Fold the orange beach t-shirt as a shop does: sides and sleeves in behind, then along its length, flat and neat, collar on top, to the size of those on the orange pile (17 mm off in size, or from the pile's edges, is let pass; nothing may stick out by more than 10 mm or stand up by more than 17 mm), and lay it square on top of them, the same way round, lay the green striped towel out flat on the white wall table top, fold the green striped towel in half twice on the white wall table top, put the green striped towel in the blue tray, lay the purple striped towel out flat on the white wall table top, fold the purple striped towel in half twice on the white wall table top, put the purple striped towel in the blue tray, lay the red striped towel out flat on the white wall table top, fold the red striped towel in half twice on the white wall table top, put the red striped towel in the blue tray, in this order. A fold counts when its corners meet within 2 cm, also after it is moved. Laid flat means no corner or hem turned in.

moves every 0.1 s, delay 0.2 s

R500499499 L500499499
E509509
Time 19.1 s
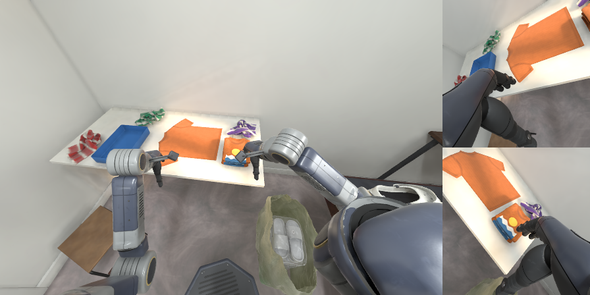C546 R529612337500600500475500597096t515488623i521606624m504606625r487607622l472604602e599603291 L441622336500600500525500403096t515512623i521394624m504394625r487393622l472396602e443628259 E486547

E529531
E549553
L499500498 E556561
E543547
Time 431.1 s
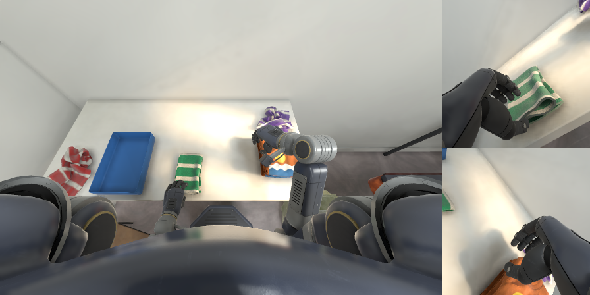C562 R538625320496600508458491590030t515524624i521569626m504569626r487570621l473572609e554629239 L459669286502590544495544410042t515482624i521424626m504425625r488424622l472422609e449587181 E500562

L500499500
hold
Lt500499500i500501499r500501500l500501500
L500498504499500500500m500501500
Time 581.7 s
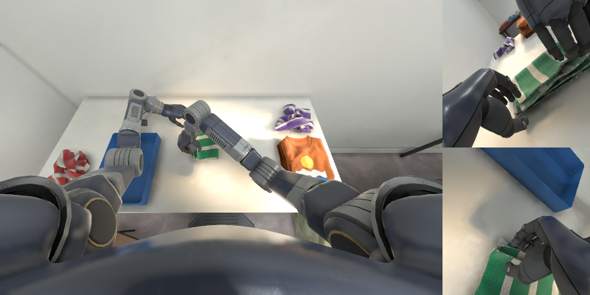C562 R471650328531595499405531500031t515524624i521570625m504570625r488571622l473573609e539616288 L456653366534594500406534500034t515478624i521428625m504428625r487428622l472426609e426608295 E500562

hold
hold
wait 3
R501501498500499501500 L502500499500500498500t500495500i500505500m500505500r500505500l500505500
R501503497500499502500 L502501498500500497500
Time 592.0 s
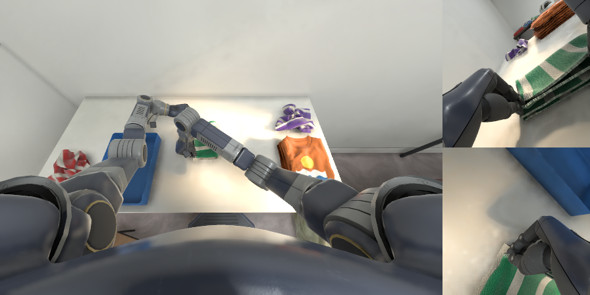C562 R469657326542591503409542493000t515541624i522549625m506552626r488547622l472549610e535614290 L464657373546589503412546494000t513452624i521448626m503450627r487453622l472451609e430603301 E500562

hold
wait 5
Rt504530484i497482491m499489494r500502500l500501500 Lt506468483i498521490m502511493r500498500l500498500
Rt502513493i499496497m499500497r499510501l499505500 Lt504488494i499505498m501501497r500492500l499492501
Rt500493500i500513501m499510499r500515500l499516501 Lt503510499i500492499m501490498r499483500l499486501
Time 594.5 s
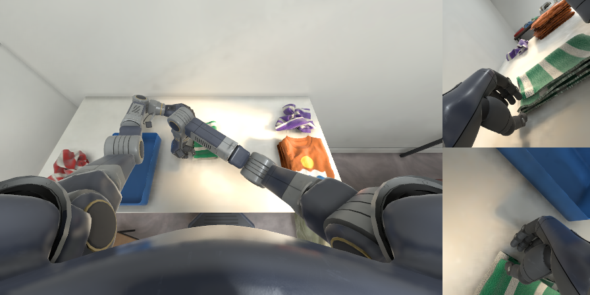C562 R464655325542591503410542493027t515526624i521568626m504567625r487568622l473570609e531611291 L459656373547588503412547494024t515473624i521434626m504434625r488433622l472431609e428600303 E500562

R495483495 L490492498
R497484495 L492493498
R500492497
hold
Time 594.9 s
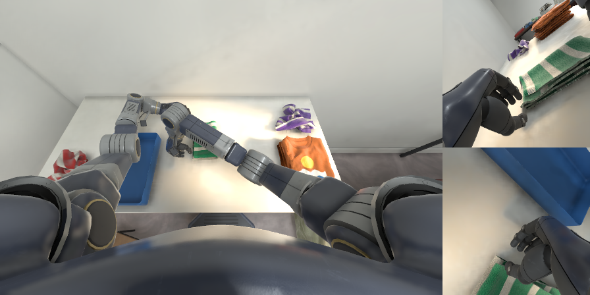C562 R461649324542591503409542493027t515526624i521568626m504567625r487568622l473570609e529609292 L454653373547588503412547494024t515473624i521434626m504434625r488433622l472431609e426599303 E500562

R501499499
R501499499
hold
hold
R502500499
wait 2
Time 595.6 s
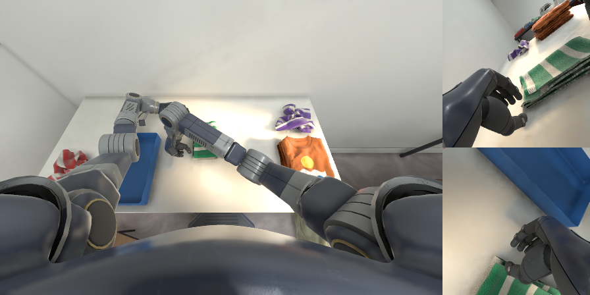C562 R461648324542591503410542493027t515526624i521568626m504567625r487568622l473570609e528609293 L454653373547588503412547494024t515473624i521434626m504434625r488433622l472431609e425599303 E500562

R501499499
hold
R501498499
R502491498500502501500
R504483496500505503500
R508475494500508504500
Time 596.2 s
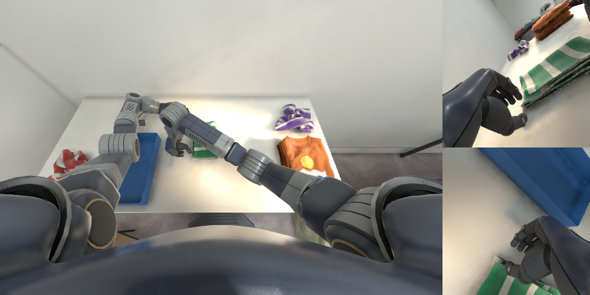C562 R461648324542591503410542493027t515526624i521568626m504567625r487568622l473570609e528609293 L454653373547588503412547494024t515473624i521434626m504434625r488433622l472431609e425599303 E500562

R511470493500510505500
R515469494501512507500
R519471494501512508500
R525474494501513508500
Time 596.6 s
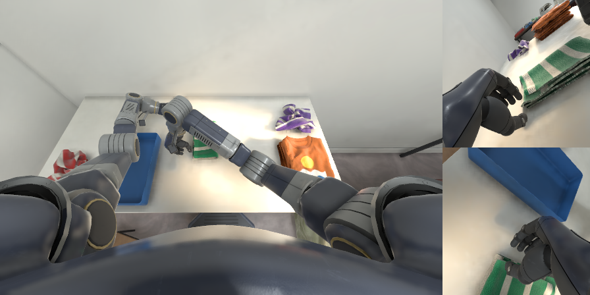C562 R463638322537593499407537504027t515526624i521568626m504567625r487568622l473570609e531611292 L454653373547588503412547494024t515473624i521434626m504434625r488433622l472431609e425599303 E500562

R529477495501513508500
R533479495502513508500
R536481495502513508500
R538483495502513508500
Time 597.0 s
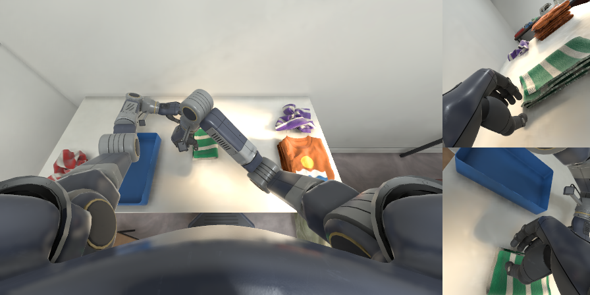C562 R473627320524597495406524523027t515526624i521568626m504567625r487568622l473570609e539616287 L454653373547588503412547494024t515473624i521434626m504434625r488433622l472431609e425598303 E500562

R538484496503513507500
R537486496503513505500
R536488496502513503500
R535489496501513503500
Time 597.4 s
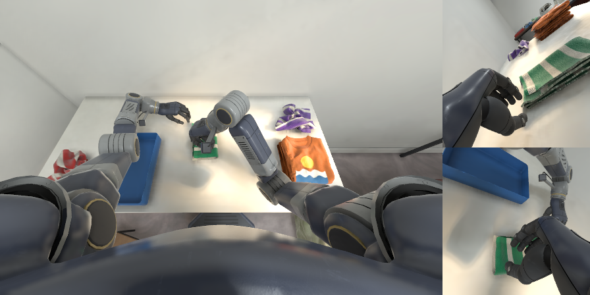C562 R488619318510599495410511542027t515526624i521568626m504567625r487568622l473570609e546622279 L454653373547588503412547494024t515473624i521434626m504434625r488433622l472431609e425598304 E500562

R535490496502514503500
R535490496502515502500
R535491496502515502500
R536492497502515501500
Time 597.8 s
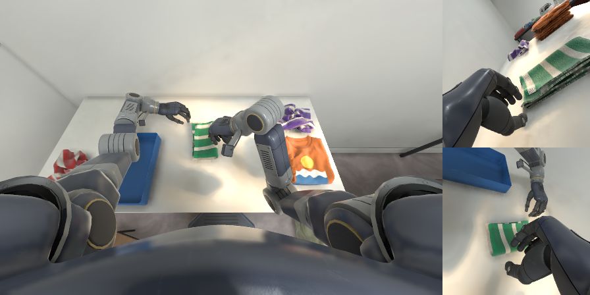C562 R503615317504600497420505560027t515526624i521568626m504567625r487568622l473570609e551625272 L454653373547588503412547494024t515473624i521434626m504434625r488433622l472431609e425598304 E500562

R536493497501514501500
R534494497501514501500e516501495
R530496497501513500500e525499498
R524498498500510500500e522499499
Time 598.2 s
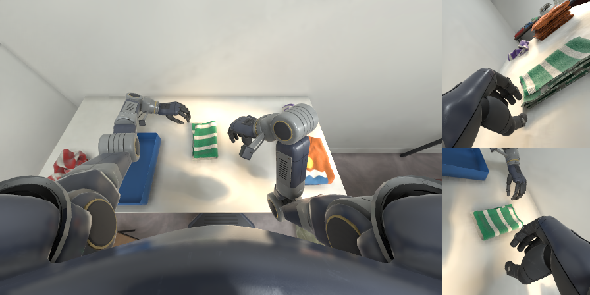C562 R519611316500600499436501577027t515526624i521568626m504567625r487568622l473570609e554627267 L453653373547588503412547494024t515473624i521434626m504434625r488433622l472431609e425598304 E500562

R517498498500507500500e515498499
R509499498e508499500
Re503499501
hold
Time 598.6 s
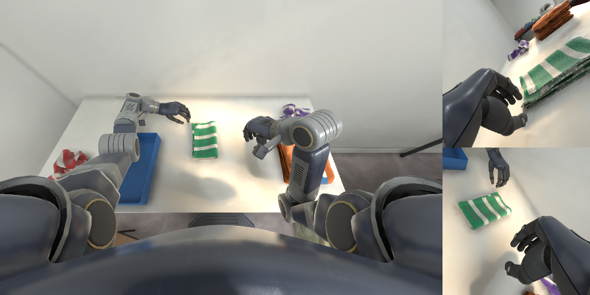C562 R529610315499600500449500586027t515526624i521568626m504567625r487568622l473570609e562627266 L453653373546588503412547494024t515473624i521434626m504434625r488433622l472431609e425598304 E500562

hold
L504498498500500501500
L508498497500500502500
L512498495500500503500
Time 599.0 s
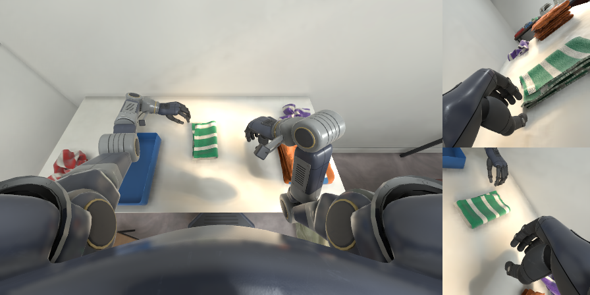C562 R530610315500600500449500586027t515526624i521568626m504567625r487568622l473570609e563627266 L453653373546588503412547494024t515473624i521434626m504434625r488433622l472431609e425598304 E500562

L514497495500500505500
L516497495500500506500e502512489
L517497495500500507500
L516498495499500508500
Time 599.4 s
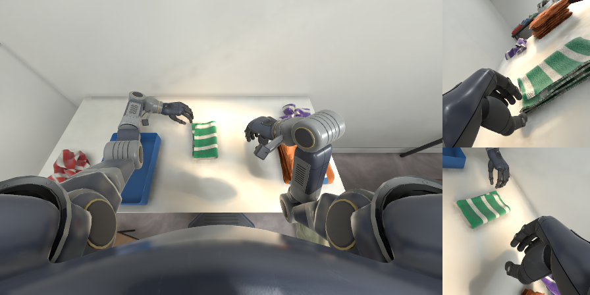C562 R530610315500600500449500586027t515526624i521568626m504567625r487568622l473570609e563627266 L458652372542591503409542494024t515473624i521434626m504434625r488433622l473431609e427604299 E500562

L516499495499500508500
L515502495500500509500
L514505496500500511500
L510509497500500508500
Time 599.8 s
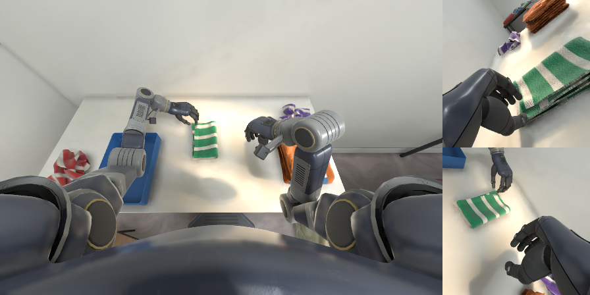C562 R530610315500600500449500586027t515526624i521568626m504567625r487568622l473570609e563627266 L464652370531595502405531494024t515473624i521434626m504434625r488433622l472431609e428609295 E500562

L506511498500500505500
L502510498
L500507499
hold
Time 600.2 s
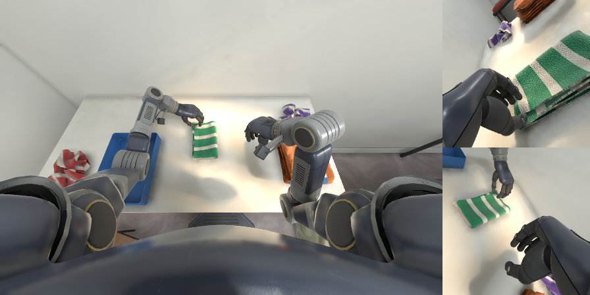C562 R530610315500600500449500586027t515526624i521568626m504567625r487568622l473570609e563627266 L468656369519598502402519494024t515473624i521434626m504434625r488433622l472431609e430610294 E500562

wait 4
L500500499
hold
L500500499t500500501
hold
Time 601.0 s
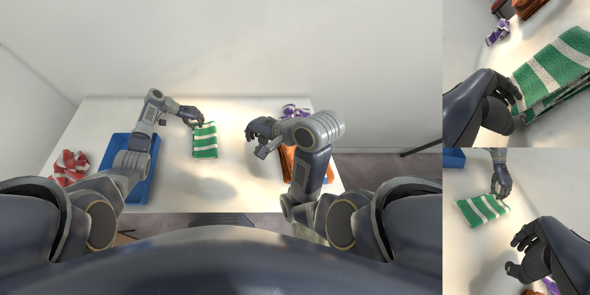C562 R530610315500600500449500586027t515526624i521568626m504567625r487568622l473570609e563627266 L468658369519598502402519494024t515472624i521433626m504434625r488433622l472431609e430610294 E500562

hold
L499500499t500495500i500505500m500504500r500505500l500504500
Lt500493500i500506500m500505500r500506500l500505500
L499501499i500506500m500505500r500506500
Lt500493499i500507499m500505500r500506500l500505500
L499501499t500492499i500508499m500505500r500506500l500504500
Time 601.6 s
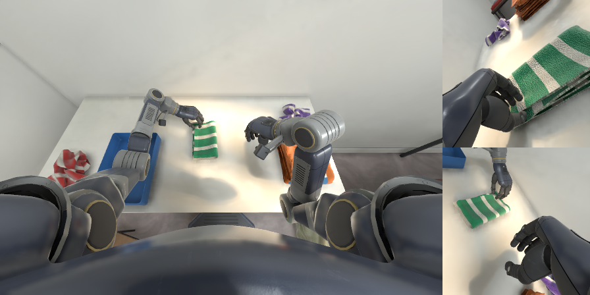C562 R530610315500600500449500586027t515526624i521568626m504567625r487568622l473570609e563627266 L468658369519598502402519494016t515468625i521437626m504437625r488438622l472435609e430610294 E500562

Lt500492499i500508499m500506500r500506500l500505500
Lt500497499i500503499m500506499r500506500l500505500
Lm500507499r500506499l500505500
Lm500507499r500506499l500505500
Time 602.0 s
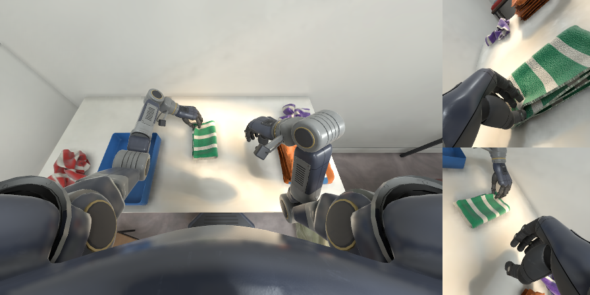C562 R530610315500600500449500586027t515526624i521568626m504567625r487568622l473570609e563627266 L468658369519598502402519494011t515466626i522439627m504442626r488445622l472441609e430610294 E500562

Lm500506499r500505500l500505500
Lt500497499m500507499l500505500
Lt500490497i499506498m501504498r500498500l501502500
Lt502475491i499514495m501507496r500498500
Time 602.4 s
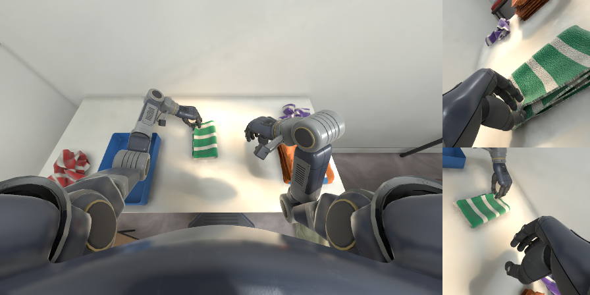C562 R530610315500600500449500586027t515526624i521568626m504567625r487568622l473570609e563627266 L468658369519598502402519494010t515467625i522439626m503446626r488452622l472448609e430610294 E500562

Lt504464483i499520492m501511494
Lt504465482i499520492m501511494
Li498519492
hold
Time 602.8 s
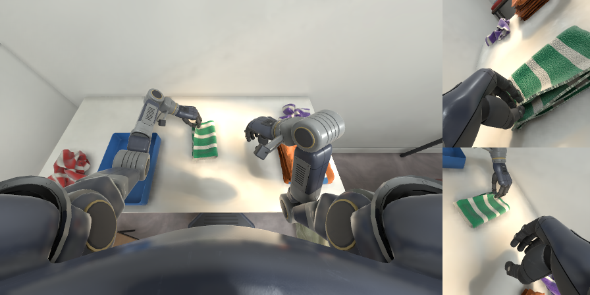C562 R530610315500600500449500586027t515526624i521568626m504567625r487568622l473570609e563627266 L468658369519598502402519494000t517459623i522443625m503448625r488451622l473449609e430610294 E500562

Lt503468482i496519491m501511494r500501500l500501500
Li498520491
hold
L500501499
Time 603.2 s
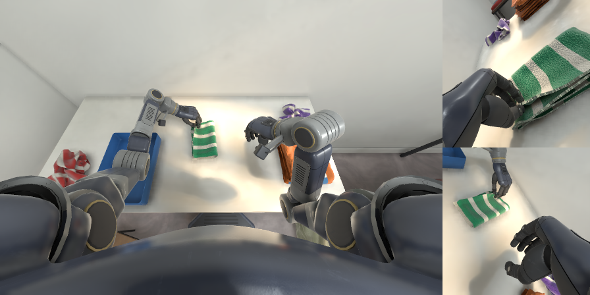C562 R530610315500600500449500586027t515526624i521568626m504567625r487568622l473570609e563627266 L468658369519598502402519494000t517457623i523443625m504448625r488451622l473449609e430610295 E500562

Lm500512494
L500501499500500500500
L500500499500500498500r500501500l500501500
L499498499500500497500
L497497500500500495500
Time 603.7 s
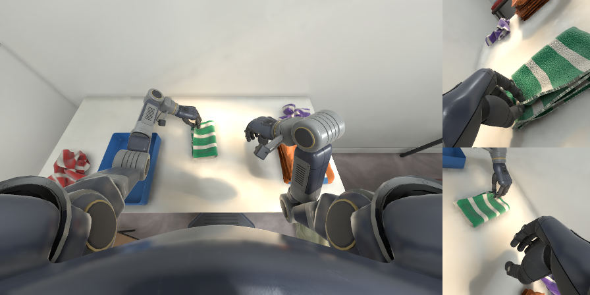C562 R530610315500600500449500586027t515526624i521568626m504567625r487568622l473570609e563627266 L467659369519598502402519493000t517457623i525443625m502451625r488452622l473450609e430610295 E500562

L496496500501500493500
L496496500501500491500t503469482
L495497500501500490500i494520491
L494497501501500490500
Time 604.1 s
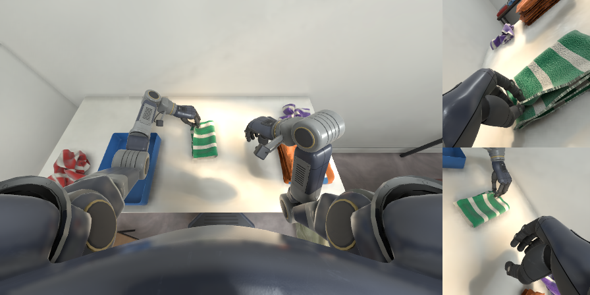C562 R530610315500600500449500586027t515526624i521568626m504567625r487568622l473570609e563627266 L467657369526596502404527494000t517456623i525443625m502451625r488453622l473451609e430610295 E500562

L494498500501500491500
L495499500501500492500t502471483i491519492
L495499501500500492500
L496499500500501494500
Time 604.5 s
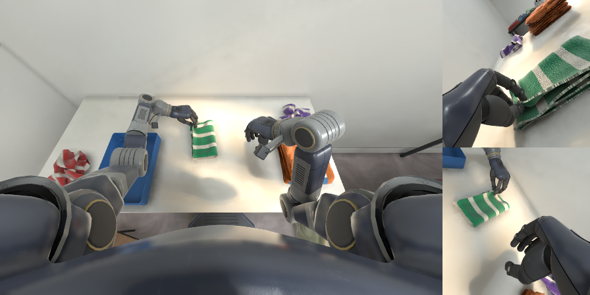C562 R530610315500600500449500586027t515526624i521568626m504567625r487568622l473570609e563627266 L465656370540591503409541494000t518454622i529444625m502452624r488453622l473451609e429608296 E500562

L497498499501500496500i493521491
hold
L500499499500500499500
Li490518491m503510495
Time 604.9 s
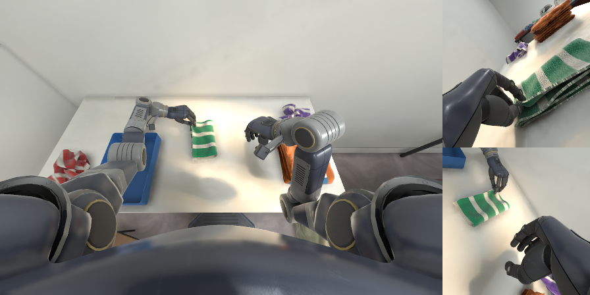C562 R530610315500600500449500586027t515526624i521568626m504567625r487568622l473570609e563627266 L463656371549587504413549494000t517453622i527443626m502452624r488453622l473451609e428605299 E500562

L500499499t503475485i490517492
hold
Lt503476486
L500499497t502487493i490511495m502503497r499496500l499495501
